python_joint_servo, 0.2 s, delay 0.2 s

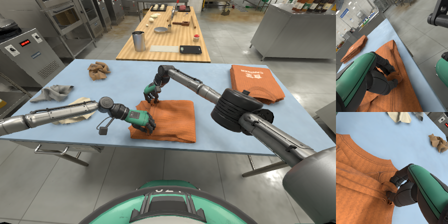R joints 70 -3 -70 39 80 -61 -45, 570 87 840, -3 -12 -99, 22 97 -12, 8, tips 16 39 123, 21 62 125, 4 61 125, -13 57 122, -28 58 109. L joints 67 60 -92 106 122 -42 -76, 375 100 840, -2 -23 -97, 6 97 -23, 7, tips 15 -38 123, 21 -60 125, 4 -61 125, -13 -58 122, -28 -58 109. Torso joints 289. Base. Head 0 48. Camera 112 0 1337, 61 0 -79, 0 -100 0
right.servo_j([1.226, -0.048, -1.229, 0.678, 1.398, -1.062, -0.781])
right.gripper.move(0.008)
right.move_thumb(0.016, 0.039, 0.123)
right.move_index(0.021, 0.062, 0.125)
right.move_middle(0.004, 0.061, 0.125)
right.move_ring(-0.013, 0.057, 0.122)
right.move_little(-0.028, 0.058, 0.109)
left.servo_j([1.166, 1.052, -1.602, 1.852, 2.128, -0.732, -1.324])
left.gripper.move(0.007)
left.move_thumb(0.015, -0.038, 0.123)
left.move_index(0.021, -0.060, 0.125)
left.move_middle(0.004, -0.061, 0.125)
left.move_ring(-0.013, -0.058, 0.122)
left.move_little(-0.028, -0.058, 0.109)
torso.move(0.289)
base.move(0.000, 0.000, 0.000)
head.move(0.000, 0.838)

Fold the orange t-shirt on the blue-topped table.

right.servo_j([1.237, -0.040, -1.275, 0.675, 1.465, -1.029, -0.809])
right.gripper.move(0.027)
right.move_thumb(0.015, 0.023, 0.124)
right.move_index(0.021, 0.069, 0.125)
right.move_middle(0.004, 0.068, 0.125)
right.move_ring(-0.013, 0.069, 0.122)
right.move_little(-0.028, 0.071, 0.109)
left.servo_j([1.195, 1.044, -1.626, 1.858, 2.072, -0.735, -1.262])
left.gripper.move(0.027)
left.move_thumb(0.015, -0.023, 0.125)
left.move_index(0.021, -0.069, 0.125)
left.move_middle(0.004, -0.069, 0.125)
left.move_ring(-0.013, -0.069, 0.122)
left.move_little(-0.028, -0.071, 0.109)
torso.move(0.290)
